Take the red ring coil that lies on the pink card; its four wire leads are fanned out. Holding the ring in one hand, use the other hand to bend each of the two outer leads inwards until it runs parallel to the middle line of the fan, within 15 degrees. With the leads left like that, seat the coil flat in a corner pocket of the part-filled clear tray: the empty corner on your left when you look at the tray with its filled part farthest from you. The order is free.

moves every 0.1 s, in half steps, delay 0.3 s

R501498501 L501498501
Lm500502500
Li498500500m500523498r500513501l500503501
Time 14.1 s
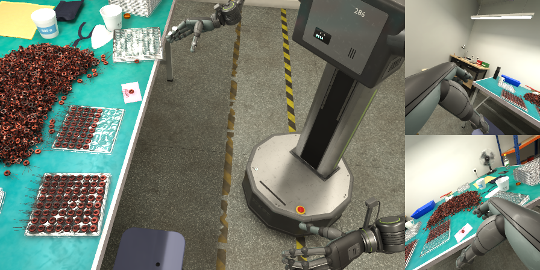C550 R483728571446549432422501563114t518487647i525624648m505625649r485625645l467623622e567691667 L568726351418546536553535577114t518513647i525376648m505376649r485375645l467377622e695731397

Li495500500m500552482r500549492l502526508
Li494500499m502564454r502570465l507563495
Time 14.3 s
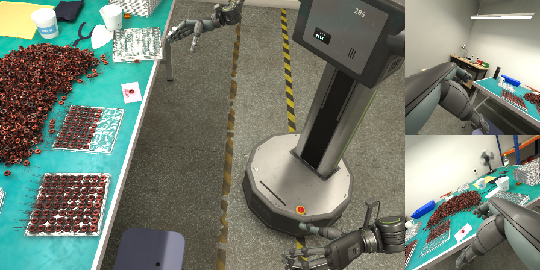C550 R483728571446549432422501563114t518487647i525624648m505625649r485625645l467623622e567691667 L568726351418546536553534577114t518513647i525376648m505376649r485375645l467377622e695731397

Li495500499m503546449r503559437l509572462
Lm502519464r502527445l506546446
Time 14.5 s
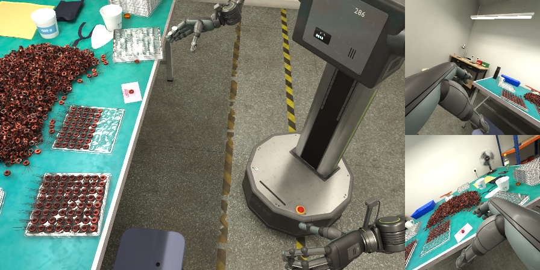C550 R483728571446549432422501563114t518487647i525624648m505625649r485625645l467623622e567691667 L568726351418546536553534577106t518513647i523376648m504402645r485394645l467385626e695731397

Lr501505470l501513457
Lm500501492l499498481
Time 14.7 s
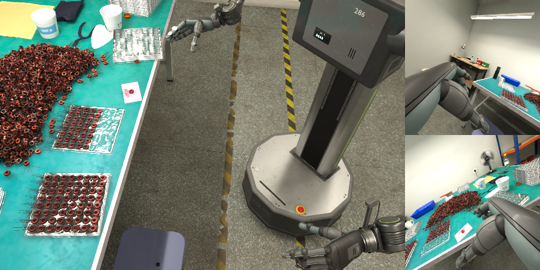C550 R483728571446549432422501563114t518487647i525624648m505625649r485625645l467623622e567691667 L568726351418546536553534577085t518513647i519377648m506444607r487447609l473441617e695731397

Lr501500498l500498495
Ll501500498
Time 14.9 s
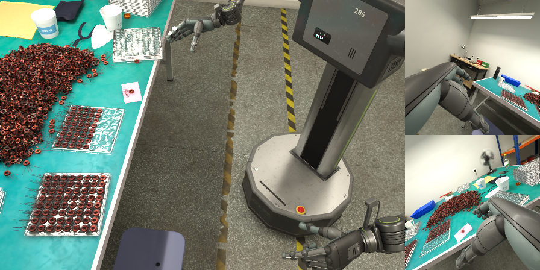C550 R483728571446549432422501563114t518487647i525624648m505625649r485625645l467623622e567691667 L568726351418546536553534577083t518513647i518376647m507448594r487452581l474455578e695731397

Rm500499500 Ll501500498
Ri498500500m500486501r500492501l500499501
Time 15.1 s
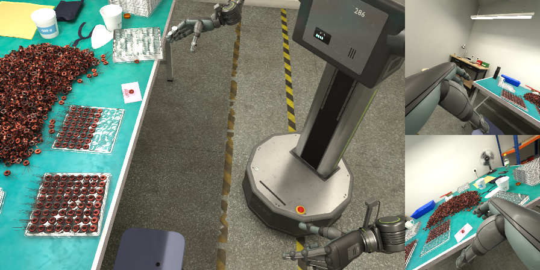C550 R483728571446549432422501563114t518487647i525624648m505625649r485625645l467623622e567691667 L568726351418546536553534577083t518513647i518376647m507448590r488452579l474453573e695731397

Ri495500500m500449484r500462497l502479507
Ri494500499m502433456r502429468l506443500
Ri495500499m503448447r503437443l508427469
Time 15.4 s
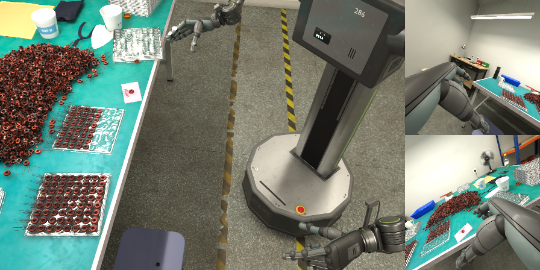C550 R483728571446549432422501563114t518487647i525624648m505624649r485625645l467623622e567691667 L568726351418546536553534577083t518513647i518376647m507448589r488452579l474454572e695731397

Rm502479461r503465444l506450446
Rm501495483l502483453
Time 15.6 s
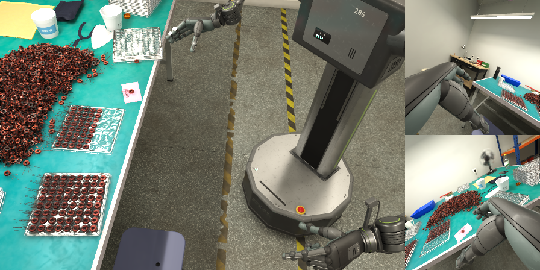C550 R483728571446549432422501563101t518487647i522624648m504588642r485599644l468609628e567691667 L568726351418546536553534577083t518513647i518376647m507448589r489452579l475453571e695731397

Rm500498492r500499491l500500476
Rm500500495r500500497l501500493
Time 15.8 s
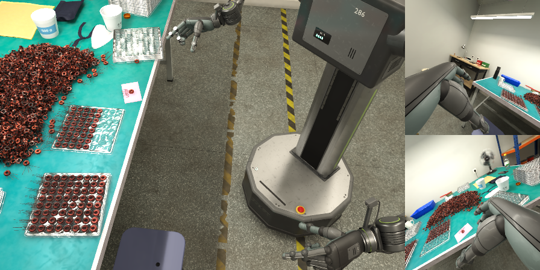C550 R483728571446549432422501563084t518487647i518624648m507554602r488550601l474552609e567691667 L568726351418546536553534577083t518513647i518376647m507448589r489452579l475453571e695731397

Rr500501495l501500497
R500498500504496502500t500502501i500491502
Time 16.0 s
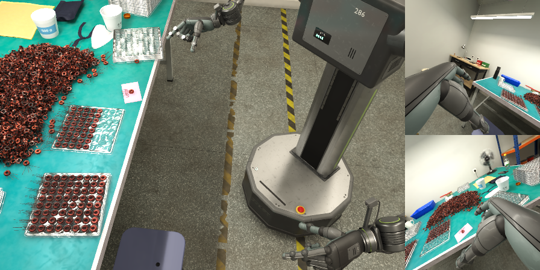C550 R483728571446549432422501563083t518487647i518624647m507552593r488547584l474547576e567691667 L568726351418546536553534577083t518513647i518376647m507448589r489452579l475453571e695731397

R495496497515488502500t500506501i500487502l500500499
R488494495530480503500t500509501i500486501
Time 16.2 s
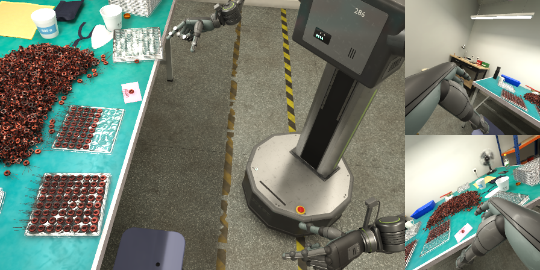C550 R483728571446549432422501563083t518487647i518624647m507551590r488547583l474546573e567691667 L568726351418546536553534577083t518513647i518376647m507448589r489452579l475453571e695731397

R483494493538476503500t500511501i500489500
R482494492541474504500t500509500i500490500
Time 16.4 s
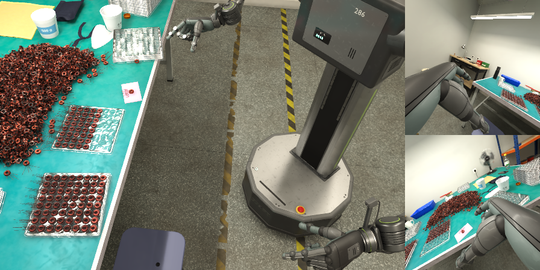C550 R483728571446549432421500562080t518488647i518619649m507552589r488548579l475547571e566689667 L568726351418546536553534577083t518513647i518376647m507448589r489452579l475453571e695731397

R481494490542472505500i500490495
R481494490542472505500t500503499i500489489 L503498500
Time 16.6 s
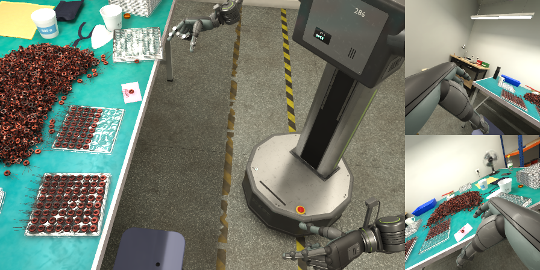C550 R482728571449553432419496559072t518492648i518611649m507552589r488548579l474547571e565687668 L568726351418546536553534577083t518513647i518376647m507448589r489452579l475453571e695731397

R479494489542472505500t500505500i501490484
R477494489542472505500t500509500i502491486
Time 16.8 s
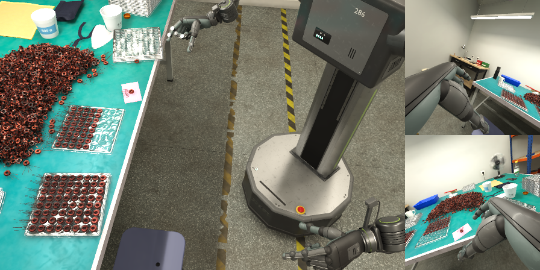C550 R480728570454562436414488550059t518501649i518603649m507552589r488548579l474546571e557680668 L568726351418546536553534577083t518513647i518376647m507448589r489452579l475453571e695731397

R475494487541470506500t500509497i502491491
R474494486541470506500t500510491i501496496
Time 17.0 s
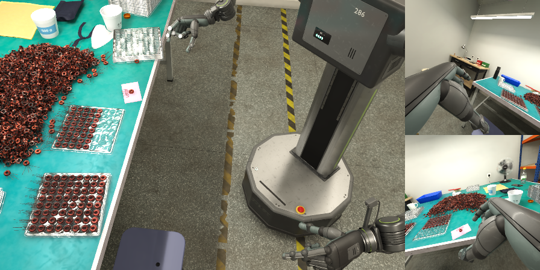C550 R479728570458568440411481541053t518502648i518594641m507552589r488548579l474546571e553675668 L568726351418546536553534577083t518513647i518376647m507448589r489452579l475453571e695731397

R474496486539470508500t500510485i500497499
R471496486541470509500t501510483i500497500
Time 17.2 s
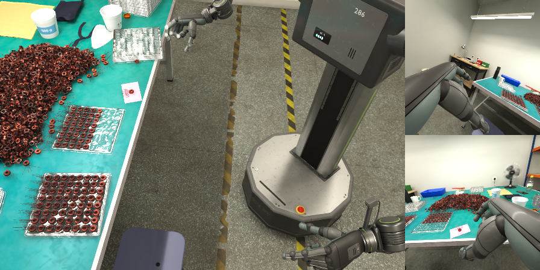C550 R477728569461574445408476532045t518508648i520588631m507552589r488548579l474546571e549671667 L568726351418546536553534577083t518513647i518376647m507448589r489452579l475453571e695731397

R470498484541470509500t501510488
R467498481541470509500t501510494
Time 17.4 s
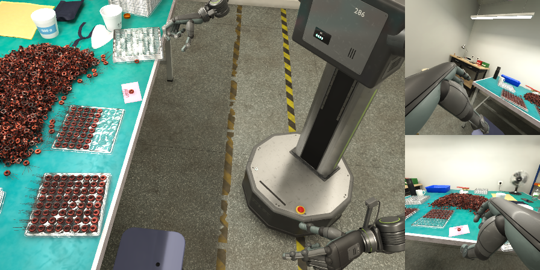C550 R475728568464578449407472524038t519513645i520585629m507552589r488548579l474546571e547669666 L568726351418546536553534577083t518513647i518376647m507448589r489452579l475453571e695731397

R464500481539470511500t499502501i500496499m500500499r500500499l501500499
R460500479539470511500t500496501i500499500r501500500l501500500
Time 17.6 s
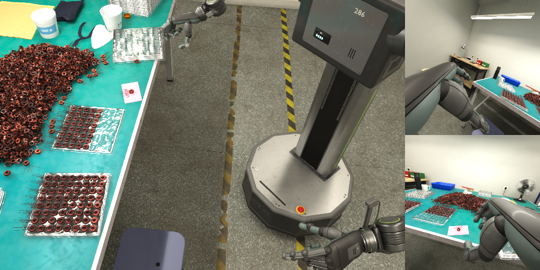C550 R473728567466583456406468513030t519520634i520584629m507552589r488548579l474546571e544667665 L568726351418546536553534577083t518513647i518376647m507448589r489452579l475453571e695731397

R459502478538468512500t500497499r501500500
R456502478538468512500t501503498r500500501
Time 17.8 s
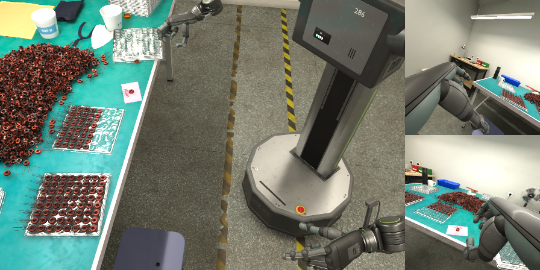C550 R470728566468588464406465499022t519527628i520582629m507552589r488548579l474546571e540667663 L568726351418546536553534577083t518513647i518376647m507448589r489452579l475453571e695731397

R455504476538468512500t500503500i500497499r499500499
R455504476536466510500t501509497i502490496m500500497r499500497l500500497
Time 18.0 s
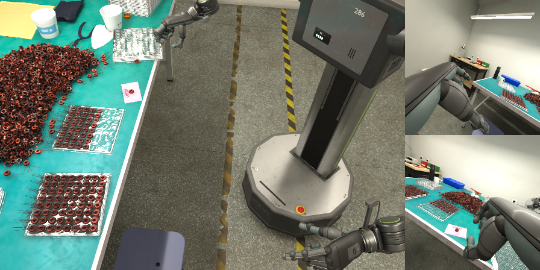C550 R466729565468590471408463487024t519524630i520581629m507552588r489548578l475546571e538670662 L568726351418546536553534577083t518513647i518376647m507448589r489452579l475453571e695731397

R455508476536466510500t501501500i500501501m500500501r499500500l499500500
R453510478535466512500t500501500r500500501l500500501
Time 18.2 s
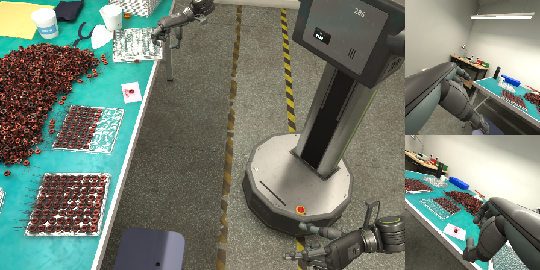C550 R463729564468592476410462478023t519525628i520581629m507552588r489548579l475546571e537672661 L568726351418546536553534577083t518513647i518376647m507448589r489452579l475453571e695731397

R455512476535468512500i499506502m500500502
R455512476535468512500
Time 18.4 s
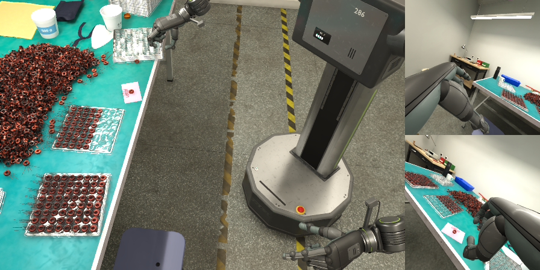C550 R459730562467593484415463463015t520530627i521575627m507552586r488548577l475547569e534677657 L568726351418546536553534577083t518513647i518376647m507448589r489452579l475453571e695731397

R455514476535466509500
R455516476535466506500
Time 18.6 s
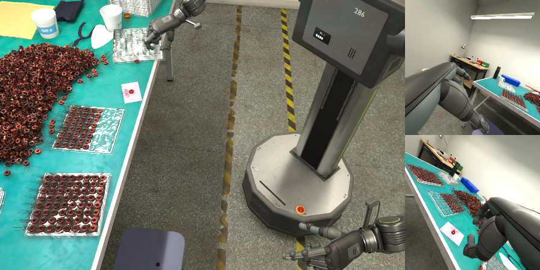C550 R455731560465593490419465452019t520530628i521581630m507552588r488548578l474546571e532683655 L568726351418546536553534577083t518513647i518376647m507448589r489452579l475453571e696731397

R455518476535466506500
R456520478534464505500
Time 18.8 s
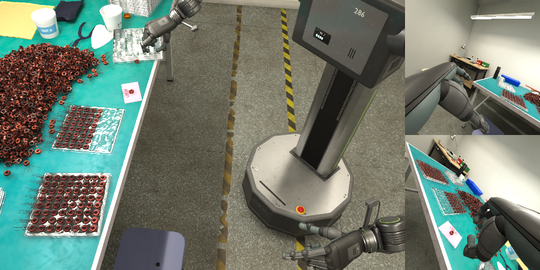C550 R451732559463593496425468442019t520530628i521581629m507552588r488548579l475546571e530688651 L568726351418546536553534577083t518513647i518376647m507448589r489452579l475453571e696731397

R457522476534462502500
R459524478534462502500
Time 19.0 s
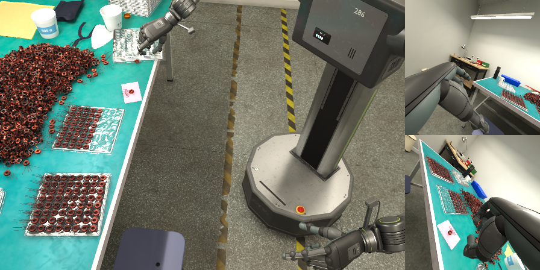C550 R447734557462592502431473433019t520530628i521581629m507552588r488548579l475546571e528692647 L568726351418546536553534577083t518513647i518376647m507448589r489452579l475453571e696731397

R460526479534460499500
R464528481531460496500
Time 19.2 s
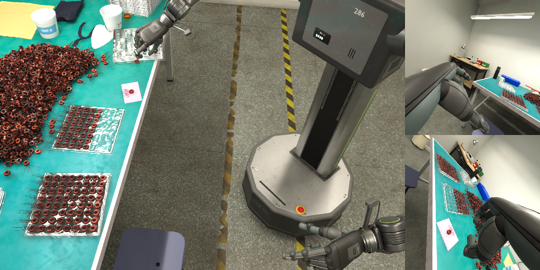C550 R444735556461592506436477426019t520530628i521581629m507552588r488548579l475546571e527694645 L568726351418546536553534577083t518513647i518376647m507448589r489452579l475453571e696731397

R466528483530458495500
R467530484527458494500
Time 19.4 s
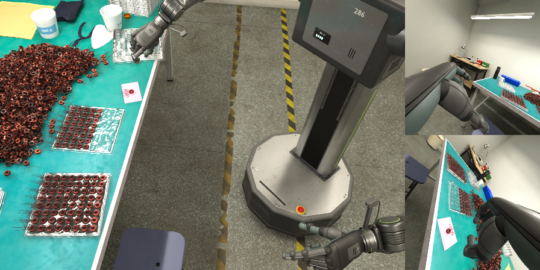C550 R439738554460591511446487417019t520530628i521581629m507552588r488548579l475546571e523700638 L568726351418546536553534577083t518513647i518376647m507448589r489452579l475453571e696731397

R470530484525456491500
R472532487523456490500
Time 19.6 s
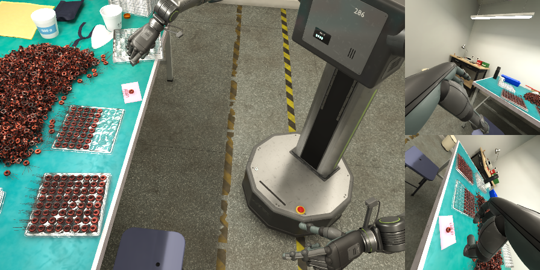C550 R436740553460590515456495410019t520530628i521581629m507552588r488548579l475546571e520703633 L568726351418546536553534577083t518513647i518376647m507448589r489452579l475453571e696730397

R474532489521454487500
R475534490516454485500
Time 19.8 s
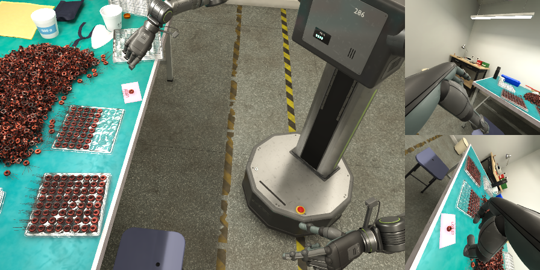C550 R434742552459590517464501407019t520530628i521581629m507552588r488548579l475546571e518704630 L568726351418546536553534577083t518513647i518376647m507448589r489452579l475453571e696730397

R476534492512454484500
R479534492509454484500
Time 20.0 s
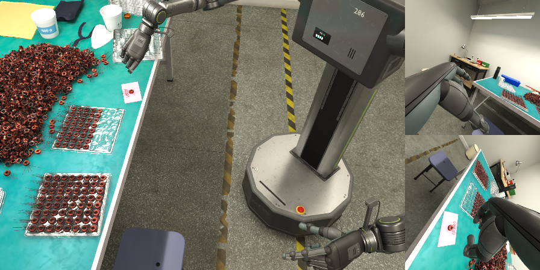C550 R431746551460590518478510403019t520530628i521581629m507552588r488548579l475546571e514706623 L568726351418546536553534577083t518513647i518376647m507448589r489452579l475453571e696730397

R482536495505454482500
R483536496501454480500
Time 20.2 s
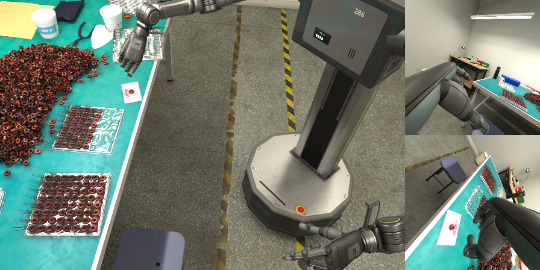C550 R429749550462591517491515402019t520530628i521581629m507552588r488548579l475546571e511707618 L568726351418546536553534577083t518513647i518376647m507448589r489452579l475453571e696730397

R485538498496456477500
R486540499490460474500
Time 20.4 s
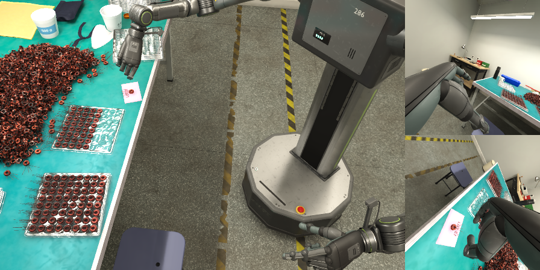C550 R427752549464592515504518402019t520530628i521581629m507552588r488548579l475546571e508707613 L568726351418546536553534577083t518513647i518376647m507448589r489452579l475453571e696730397

R486542499486470472500
R490544498485484471500
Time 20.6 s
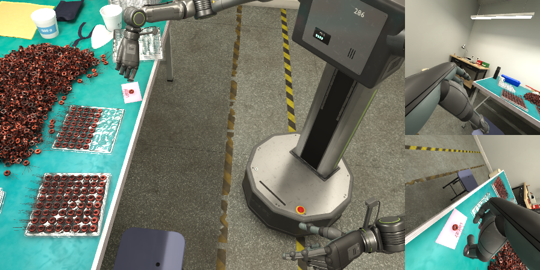C550 R426755549468594511517517403019t520530628i521581629m507552588r488548579l475546571e505707607 L568726351418546536553534577083t518513647i518376647m507448589r489452579l475453571e696730397

R493542498489500472500
R496536498493510477500
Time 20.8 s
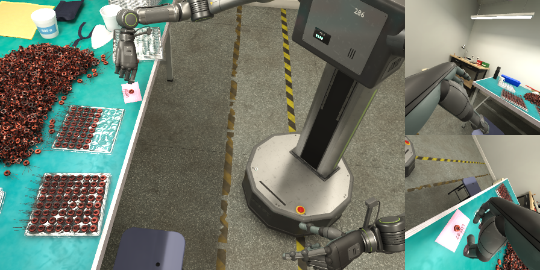C550 R425758549472596507526515405019t520530628i521581629m507552588r488548579l475546571e503707605 L568726351418546536553534577083t518513647i518376647m507448589r489452579l475453571e696730397

R499522499
hold
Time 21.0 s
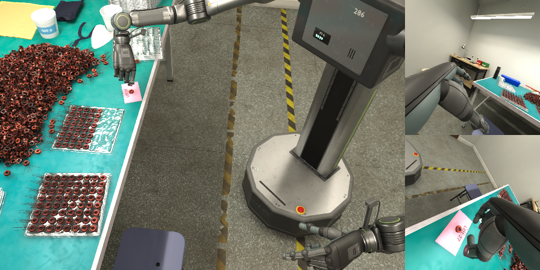C550 R424763548482598500534506406019t520530628i521581629m507552588r488548579l475546571e499704595 L568726351418546536553534577083t518513647i518376647m507448589r489452579l475453571e696730397

hold
hold
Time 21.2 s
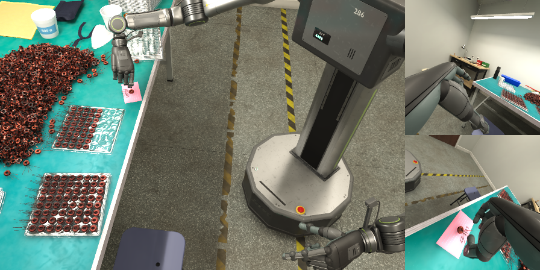C550 R424765548487599498532503405019t520530628i521581629m507552588r488548579l475546571e498704593 L568726351418546536553534577083t518513647i518376647m507448589r489452579l475453571e696730397

hold
hold
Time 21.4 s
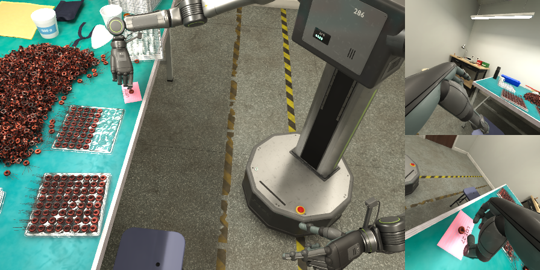C550 R423767548490599498530501405019t520530628i521581629m507552588r488548579l475546571e497703592 L568726351418546536553534577083t518513647i518376647m507448589r489452579l475453571e696730397

hold
R506496500
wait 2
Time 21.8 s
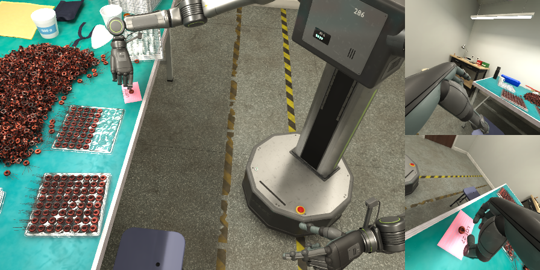C550 R423767548490599498530501405019t520530628i521581629m507552588r488548579l475546571e497703591 L568726351418546536553534577083t518513647i518376647m507448589r489452579l475453571e696730397

R503496500
hold
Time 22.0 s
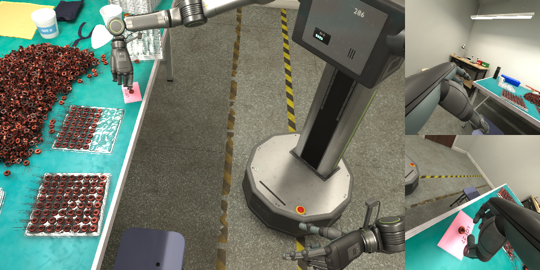C550 R424767548490599498530502405019t520530628i521581629m507552588r488548579l475546571e497704592 L568726351418546536553534577083t518513647i518376647m507448589r489452579l475453571e696730397

hold
hold
R501502501499504496500
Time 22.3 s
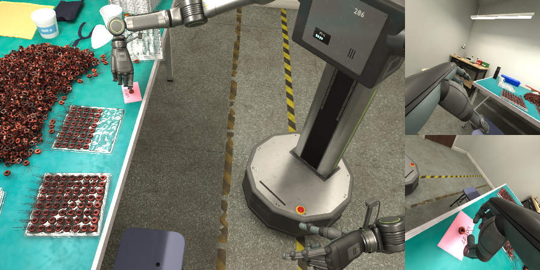C550 R424766548490599498530502405019t520530628i521581629m507552588r488548579l475546571e497704592 L568726351418546536553534577083t518513647i518376647m507448589r489452579l475453571e696730397

R501506501499506493500
R503508500499506493500
R501504499
R503500500
